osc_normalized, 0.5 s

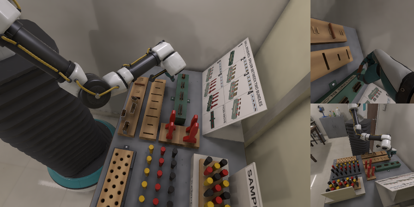R 525 -338 74, 34 -14 -93, 37 93 0, 17, tips 15 25 124, 15 69 126, 7 45 63, -10 42 56, -22 42 51. Base. Camera 14 -706 704, 43 39 -81, 70 -71 3

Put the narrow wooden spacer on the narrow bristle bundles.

[0.151, -0.281, -0.019, 0.005, 0.006, -0.603, 0.97, 0.000, 0.000, 0.000, 0.000, 0.000, 0.000, 0.000, 0.000, 0.000, 0.000, 0.000, 0.000, 0.000, 0.000, 0.000, 0.000, 0.000, 0.000]
